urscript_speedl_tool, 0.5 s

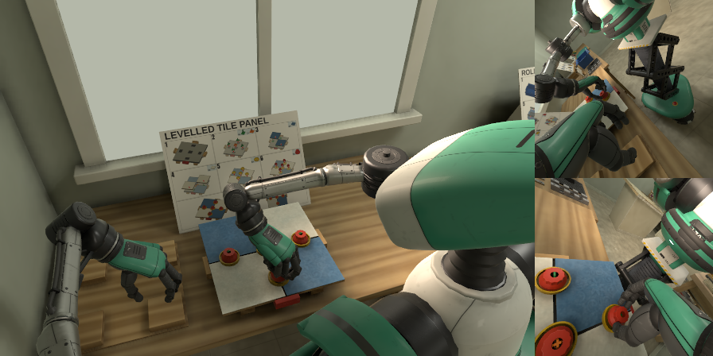R 27 711 589, 0 100 0, 89 1 -46, 30, tips 15 24 124, 24 69 125, 7 68 125, -10 41 66, -21 39 59. L -230 641 466, -1 100 1, -99 -1 -14, 42, tips 15 -18 124, 24 -75 126, 6 -75 125, -10 -40 66, -21 -39 60. Base. Camera 798, 0 60 80, 100 0 0

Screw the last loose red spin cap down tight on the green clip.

speedl(in_tool([-0.001, 0.000, 0.000, 0.00, 0.01, 0.47]), a=5) # right
rq_move(183) # right
set_thumb([0.000, -0.005, 0.000]) # right
set_index([0.000, -0.016, 0.000]) # right
set_middle([-0.002, -0.001, 0.000]) # right
set_ring([0.000, 0.000, 0.000]) # right
set_little([0.000, 0.000, 0.000]) # right
speedl(in_tool([0.000, 0.000, 0.000, 0.00, 0.00, 0.00]), a=5) # left
rq_move(145) # left
set_thumb([0.000, 0.000, 0.000]) # left
set_index([0.000, 0.000, 0.000]) # left
set_middle([0.000, 0.000, 0.000]) # left
set_ring([0.000, 0.000, 0.000]) # left
set_little([0.000, 0.000, 0.000]) # left
set_base([0.000, 0.000, 0.000])
